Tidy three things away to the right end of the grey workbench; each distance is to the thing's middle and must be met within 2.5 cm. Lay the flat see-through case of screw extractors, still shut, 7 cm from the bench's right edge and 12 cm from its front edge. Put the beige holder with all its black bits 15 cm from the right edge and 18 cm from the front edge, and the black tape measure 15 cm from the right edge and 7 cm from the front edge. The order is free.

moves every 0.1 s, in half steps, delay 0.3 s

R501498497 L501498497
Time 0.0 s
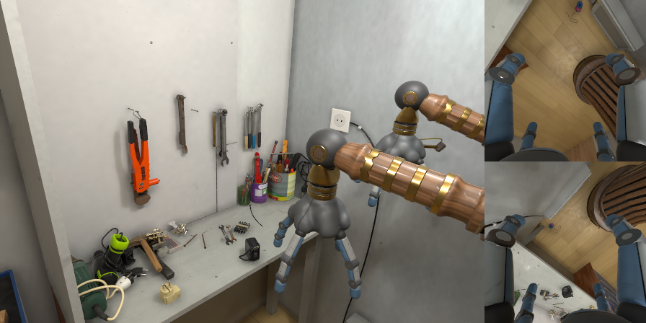C522 R614606468500600500424500435195t500390679i609500679m500609679r391500679e697562411 L542622403500600500576500565195t500610679i610500679m500390679r390500679e620557333

hold
R498498496
R498498496501500502500 L498500496
R496496497
R496494497499502503500e489506492
R495494498498502505500e485508485
R493494499e487508484
R493492499500502504500e486506487
R492492498499502507500e484508484
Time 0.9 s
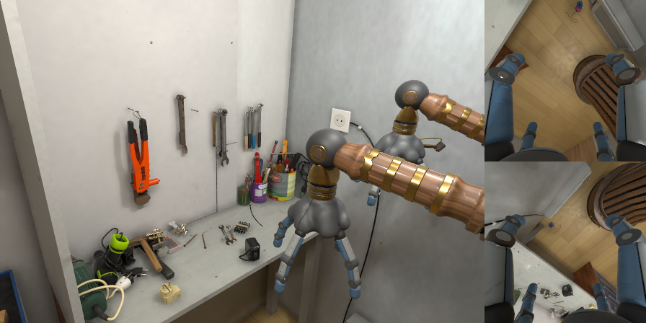C522 R613606468499600500424499436195t500390679i609500679m500609679r391500679e696563410 L542623403500600500576500565195t500610679i610500679m500390679r390500679e620558333

R493490499500502509500e482510480
R491488500500502509500e480510479
R490488503500502509500e475510479
R490488503500504509500e472510479
R490486503500504509500e471510477
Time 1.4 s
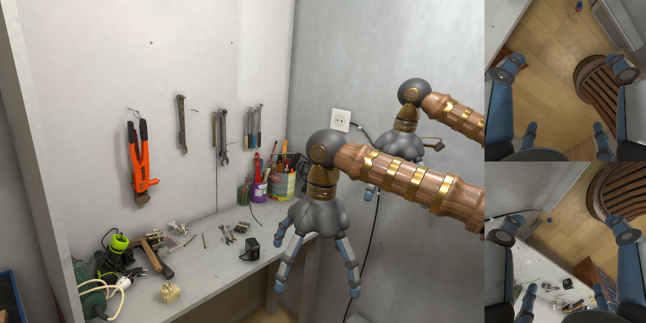C522 R610604468492600499423493437195t500390679i609500679m500609679r391500679e692565405 L542623403500600500576500565195t500610679i610500679m500390679r390500679e620557333

R491484505501504511500e468510474
R492484507500504512500e465510473
R492482507500506513500e462508473
R490482507502506512500e461508471
R494482510502506512500e458506473
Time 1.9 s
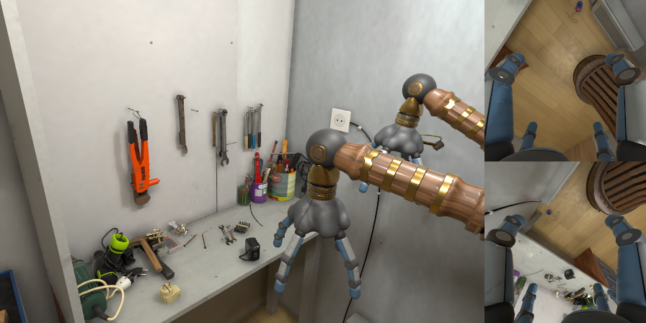C522 R607601470483598499422486439195t500390679i609500679m500609679r391500679e685568398 L542623403500600500576500565195t500610679i610500679m500390679r390500679e620558333

R495480512502506512500e453506473
R496478514502508512500e451504472
R498480513503508514500e449502473
R500480513505508513500e449502473
R503478514505510513500e446500477
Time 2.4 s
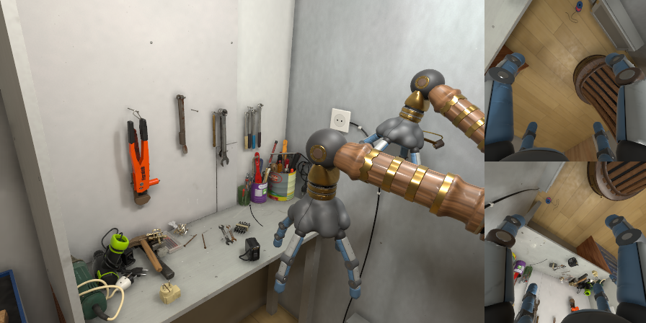C522 R605596474470595501421476443195t500390679i609500679m500609679r391500679e673570390 L542623403500600500576500565195t500610679i610500679m500390679r390500679e620557333

R503476514503510514500e443496479
R507476517505510513500e440492482
R508478519505510513500e439490483
R510478518505510513500e435488485
R512478518507512512500e432486489
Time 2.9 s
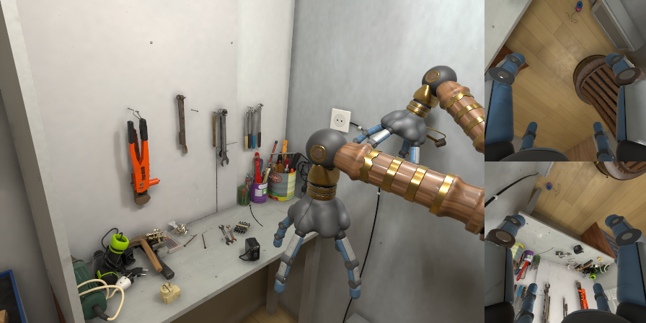C522 R605590479457590506421466449195t500390679i609500679m500609679r391500679e658570383 L542623403500600500576500565195t500610679i610500679m500390679r390500679e620557333

R514478517507512512500e432484492
R514480517507512512500e432480496
R516480516506514511500e431478499
R519480515506514511500e431474503
R519480515506514511500e432470505
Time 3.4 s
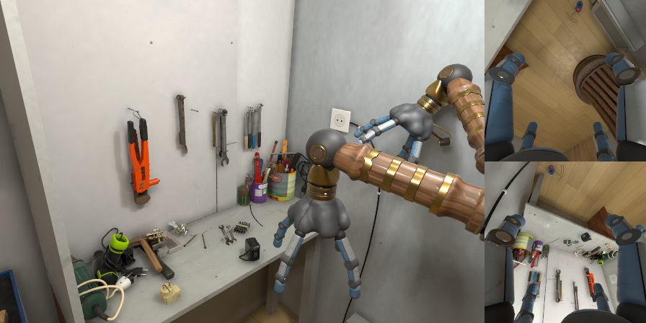C522 R607584485447583515421458455195t500390679i609500679m500609679r391500679e639567379 L542623403500600500576500565195t500610679i610500679m500390679r390500679e620557333

R519482515506514511500e432468510
R520484512506514511500e432466514
R522484511506514511500e433462516
R521484509505514509500e437460518
R522486506505514509500e439458522
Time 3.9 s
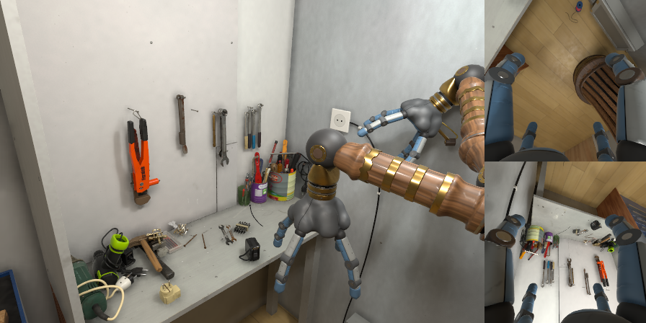C522 R612579491440575527421450463195t500390679i609500679m500609679r391500679e620559380 L542623403500600500576500565195t500610679i610500679m500390679r390500679e620557333

R522486506505514509500e441456525
R519486506504514507500e444454526
R516486505504514507500e446452527
R514486504504512507500e447450529
R506484503505512504500e451448527
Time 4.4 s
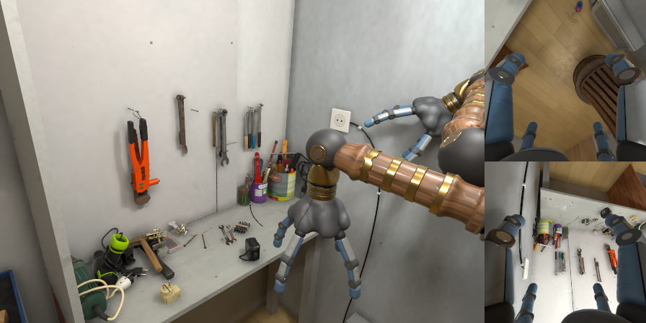C522 R618575495437567538423444471195t500390679i609500679m500609679r391500679e602548386 L542623403500600500576500565195t500610679i610500679m500390679r390500679e620557333

R502482504505512504500e451446520
R492480502502512504500e453446514
R478474501500512500500e454444500
R458466502501510497500e453446476
R444458498501508493500
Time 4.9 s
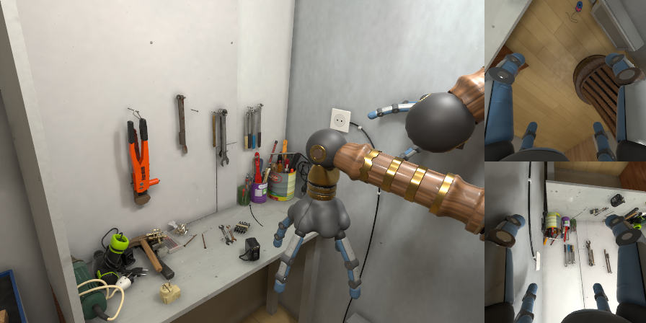C522 R621571497438561549423440478195t500390679i609500679m500609679r391500679e588534393 L542623403500600500576500565195t500610679i610500679m500390679r390500679e620557333

R442458493500506491500
R445460491502504492500e479474441
R450464491503504494500e486482441
R453464489504504495500e490486444
R457464487504502495500e494488447
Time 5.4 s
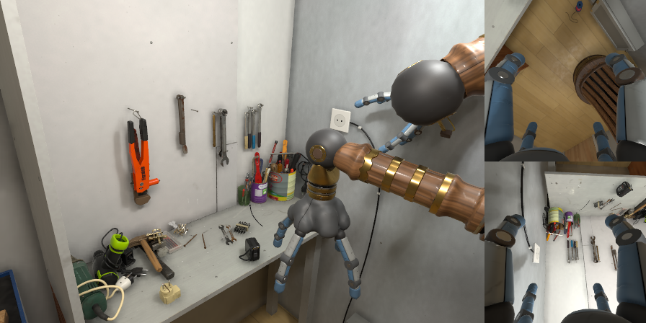C522 R610562498444563554420442484195t500390679i609500679m500609679r391500679e577520386 L542623403500600500576500565195t500610679i610500679m500390679r390500679e620557333

R459464488504502495500e496488450
R461464487505504497500e498488451
R465466485e496488455
R466466484504502498500e499490457
R469468485505502497500e502492458
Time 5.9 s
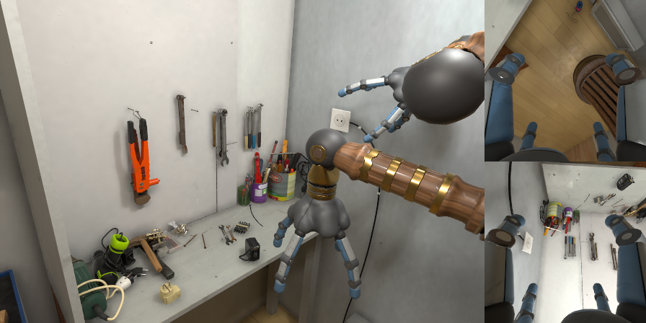C522 R597552496449564557416448485195t500390679i609500679m500609679r391500679e574516370 L542623402500600500576500565195t500610679i610500679m500390679r390500679e620557333

R474470485506502499500e501490461
R476472486504502500500e502492467
R479474486504502500500
R482476487504502500500
R484480488503502501500
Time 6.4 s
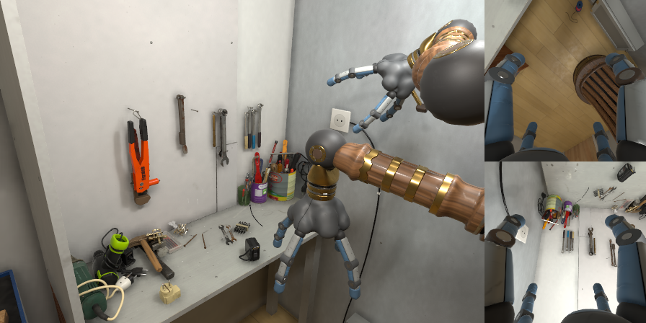C522 R588543492452563561415450485195t500390679i609500679m500609679r391500679e574513358 L542623402500600500576500565195t500610679i610500679m500390679r390500679e620557333

R488480491503502501500e504498482
R488482491503500501500
R491488491503500501500
R494490494
R498492496
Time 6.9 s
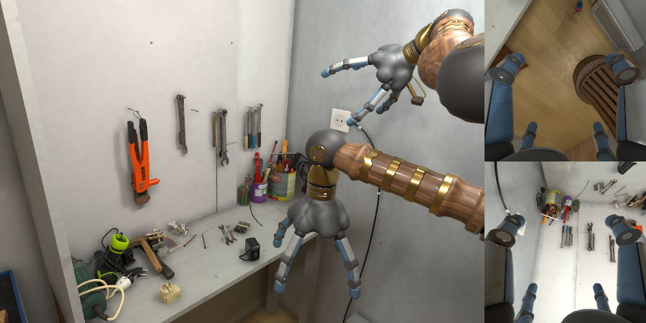C522 R582537489453561564414450485195t500390679i609500679m500609679r391500679e575511350 L542623402500600500576500565195t500610679i610500679m500390679r390500679e620557333

R501496497
R501498497
hold
hold
hold
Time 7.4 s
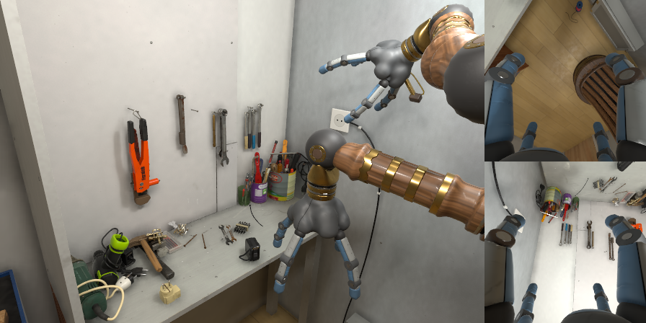C522 R580535488453560565415450484195t500390679i609500679m500609679r391500679e575510348 L542623402500600500576500565195t500610679i610500679m500390679r390500679e620557333

hold
R504498498
R505496497
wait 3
Li503500499r497500499
Li513500495r487500495
Li523500489r477500489
Li525500486r475500486
Li523500484r477500484
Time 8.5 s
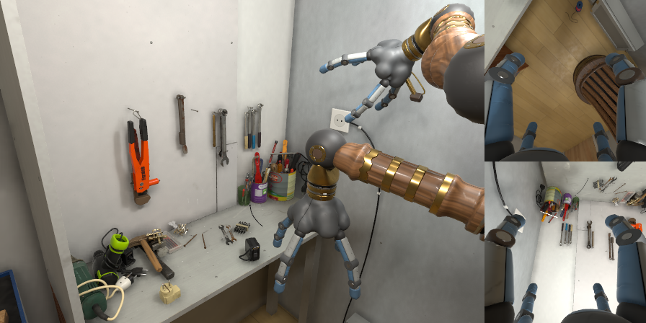C522 R581534488453560565415450484195t500390679i609500679m500609679r391500679e575510348 L542623402500600500576500565195t500610679i611500678m500390679r389500678e620557333

Li515500488r485500488
Li510500492r490500492
hold
Lt500499500m500501500
Rt500506500i494500500m500494500r506500500 L496496493503502501500t500494500m500506500
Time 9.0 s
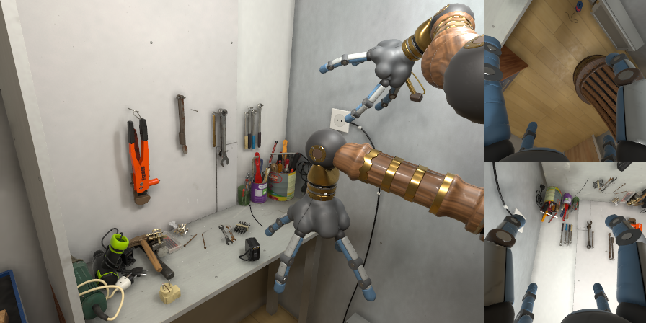C522 R581534488453560565415450484195t500390679i609500679m500609679r391500679e575510348 L542623402500600500576500565195t500610679i643500660m500390679r357500660e620557333

Rt500512500i489500500m500489500r511500500 L485490485505506504500t500489500m500512500
Ri489500500m500489500r511500500 L473482476507512508500t500488500m500512500
Rt500509500i489500500m500489500r511500500 L464476467510516510500t500491500m500511500
Rt500506500i489500500m500489500r511500500 L455470463514520513500t500494500m500511500
Rt500505500i489500500m500489500r511500500 L447464461515524515500t500495500m500511500
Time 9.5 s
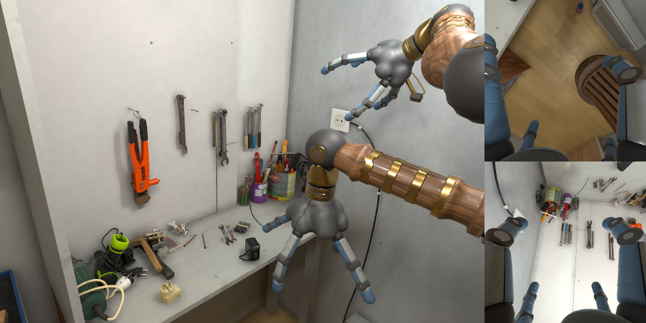C522 R581535488453560565415450484183t500399679i601500679m500601679r399500679e575510348 L539621401498600502578500562183t500601679i646500657m500399679r354500657e620558331

Rt500505500i489500500m500489500r511500500 L444460464516526516500t500495500m500511500
Rt500507500i489500500m500489500r511500500 L445460471516526516500t500493500m500511500
Rt500508500i489500500m500489500r511500500 L448460476516526516500t500492500m500511500
Rt500508500i489500500m500489500r511500500 L452458483516526516500t500492500m500511500
Rt500508500i489500500m500489500r511500500 L455456488517526518500t500492500m500512500
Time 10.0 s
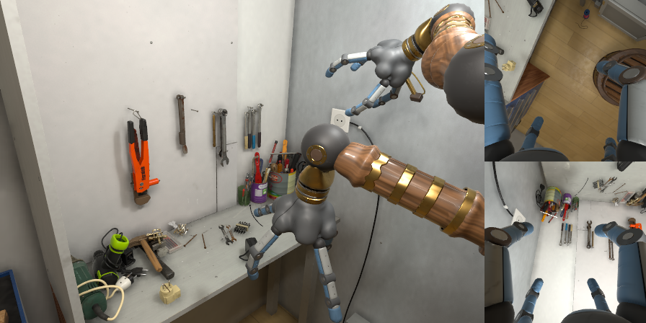C522 R581534488453560565415450484157t500409679i585500679m500585679r415500679e575510348 L525612392487597518590504543156t500591679i646500657m500415679r354500657e618561320

Rt500509500i489500500m500488500r511500500 L456456494517526518500t500492500m500512500
Rt500509500i495500500m500495500r505500500 L454446507516524516500t500492500m500512500
Rt500509500i495500500m500495500r505500500 L447434520515522515500t500492500m500512500
Rt500509500i496500500m500497500r504500500 L446426534515522515500t500492500m500512500e415524494
Rt500500499i498500500m500498500r502500500 L452424546514522513500t500490500m500512500e404524491
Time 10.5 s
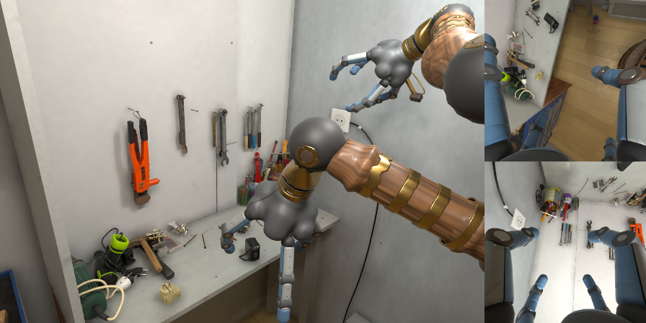C522 R581534488453560565415450484127t500422679i569500679m500569679r431500679e575510348 L511599389478590538597515520126t500578679i646500657m500432679r354500657e615564314

Rt500507499i486500498m500486498r514500498 L462424560514522513500t500489500m500513500
Rt500503500i499500500m500499500r501500500 L470426566514520513500t500488500m500513500
Rt500505500 L477430571515518510500t500488500m500513500
Rt500502500 L483432578515518510500t500487500m500513500
Ri503500500r497500500 L485434581513518511500t500487500m500513500
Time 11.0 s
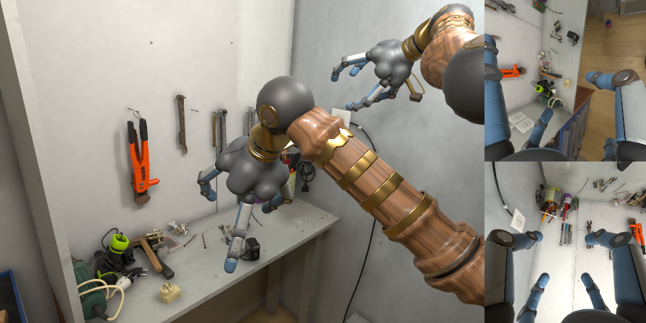C522 R580534488453560565415450484110t500431678i561500679m500561679r439500679e575510348 L497579403477581553596526502094t500564679i646500657m500450679r354500657e591570310

L485434581512516509500t500487500m500513500
L485434581512516509500t500487499m500513499
L486434583515518510500t500487499m500514499
L486434583515518510500t500487500m500512500e392458515
L487432580513518511500t500489500m500505500
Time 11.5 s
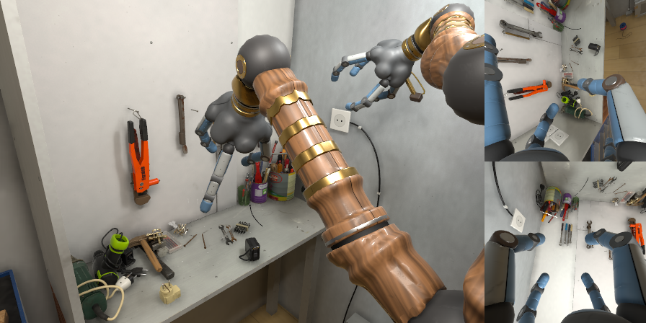C522 R580534488453560565415450484110t500435679i565500679m500565679r435500679e575510348 L491560425478573564593536490056t500544679i646500657m500468680r354500657e553568305

L487432580513518511500t500489500m500505499
R504500498 L485434581514516508500t500488500m500503499
L485434581514516508500t500498498i499500501m500507497r501500501
L485434581513516511500t500491494i495500505m500518491r505500505e432446542
L485434581513516511500t500496500i500500499m500500501r500500499e436442542
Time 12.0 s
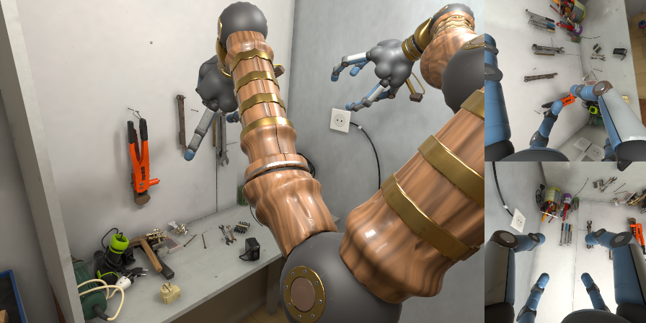C522 R581534488453560565415450484110t500435679i565500679m500565679r435500679e575510348 L486542448484564575586546479025t500525679i646500657m500481679r354500657e524556311

L483434582513516511500t500492498i498500501m500506496r502500501
L485432581513518511500t500487494i496500503m500513490r504500503
L485434581515518510500t500502502i503500498m500494503r497500498
L484434579514516508500t500501501i501500499m500498502r499500499
L486436578512514509500t500502501i492500506m500498502r508500506e465436553
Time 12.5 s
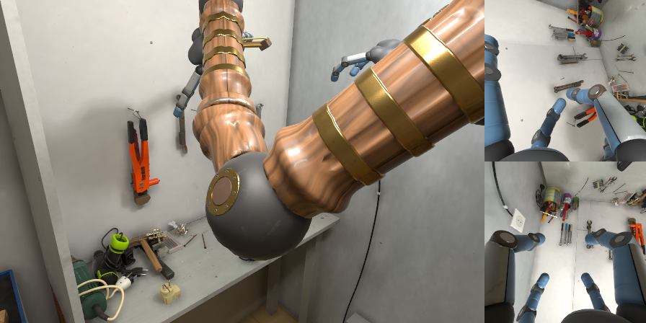C522 R580535488453560565415450484110t500435679i565500679m500565679r435500679e575510347 L481524471490555583577557471005t500515676i643500659m500490675r357500659e505540323

L486440571512514509500t500501501i501500499m500497502r499500499
L490450560509512509500t500503503m500492504
L493462545508508507500
L497474531506504503500
L500486516504502503500
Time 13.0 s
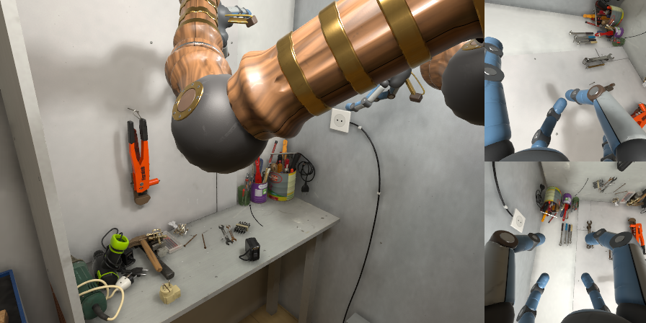C522 R580535488453560565415450484110t500435679i565500679m500565679r435500679e575511347 L476507492499546589567566466005t500515677i641500662m500490675r359500662e495523337

Li501500499r499500499
hold
hold
hold
hold
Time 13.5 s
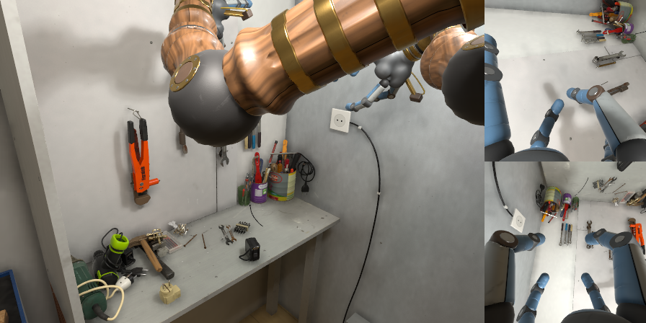C522 R581535488453560565415450484110t500435679i565500679m500565679r435500679e575511347 L475502499501543590564569466015t500517679i646500658m500483679r354500658e493517343

hold
R505500502 L507496501
L509496500
hold
R504498500
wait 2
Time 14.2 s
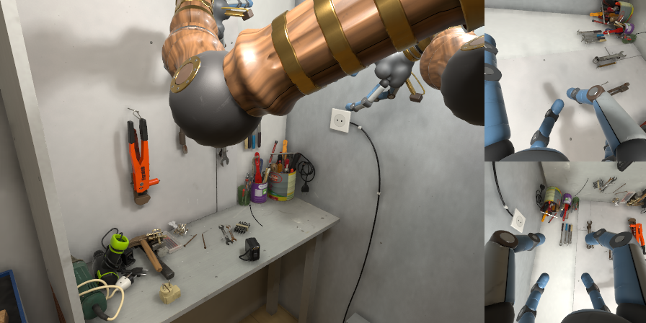C522 R581535488453560565415450484110t500435679i565500679m500565679r435500679e575511348 L476502499501543590564569466015t500517679i646500657m500483679r354500657e493517343

R504502500 L504500500
R504508500e500508500 L504506500e497502504
R504514500e500516500 L504514500e497510504
R504520500e498522501 L504520498e497520504
R503526501e496528502 L504524498e498526505
R503532501e498534501 L504530500e498532505
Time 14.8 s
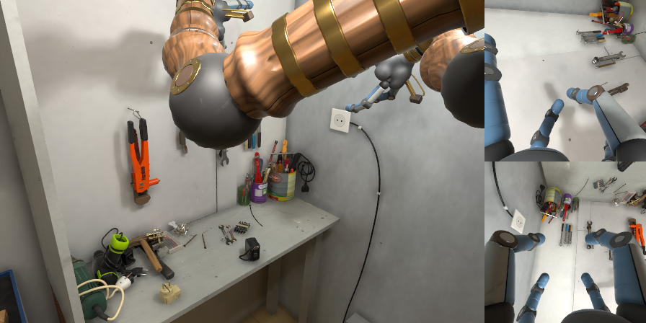C522 R581536488453560565415450484110t500435679i565500679m500565679r435500679e575511348 L476503499501543590564569466015t500517679i646500657m500483679r354500657e493518343

R504538500e500538500 L504536500e500534504
R504544500e502540499 L504542500e502538504
R504544500e502540499 L504542500e502538504
R504540498e502540499 L504538500e502536504
R504536498e500536500 L504534500e500534504
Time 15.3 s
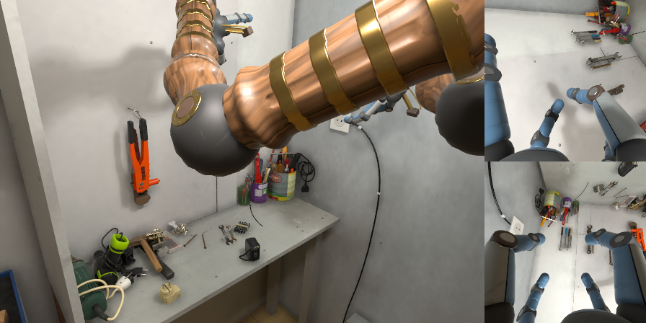C522 R581545488453560565415450484110t500435679i565500679m500565679r435500679e576520348 L475512498501543590564569466015t500517679i646500657m500483679r354500657e493526343

R504532500e496534502 L504530500e498532505
R504532500e497534504 L504532500e498534505
R504536500500500500500e499536503 L504536498e500536504
R504536500e498536501 L504534500e500534504
R504534500e497536504 L504532500e498532505
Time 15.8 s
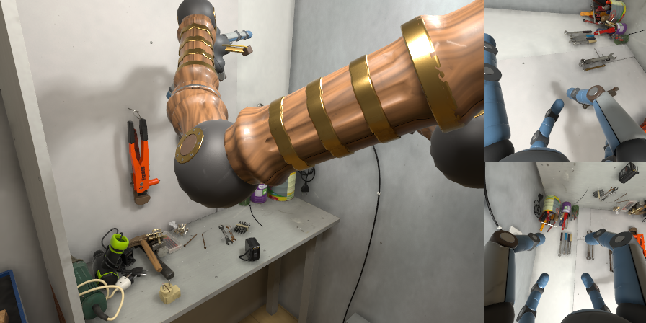C522 R581556488453560565415450484110t500435679i565500679m500565679r435500679e576531347 L476523499501543590564569466015t500517679i646500657m500483679r354500657e494537342

R502536499e499538503 L504536500e500534504
R502538499e499538503 L504536498e500536504
R504536500e497536504 L504534498e500536504
R504534500e497536504 L504534500e500534504
R504536500e499536503 L504534500e500534504
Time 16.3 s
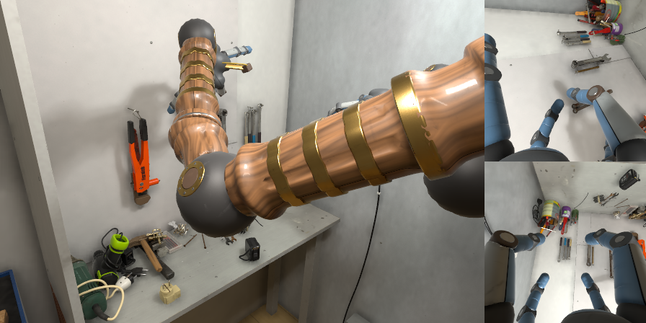C522 R581567488453560565414451484110t500435679i565500679m500565679r435500679e576541347 L476534499501543590564569466015t500517679i646500657m500483679r354500657e494547342

R504538500e499536503 L504534500e500534504
R503536501e499536503 L504536500e500534504
R502532499e497534504 L504532500e500532504
R504534498e496536502 L502532499e500534504
R504536500e497538504 L504534498e498536505
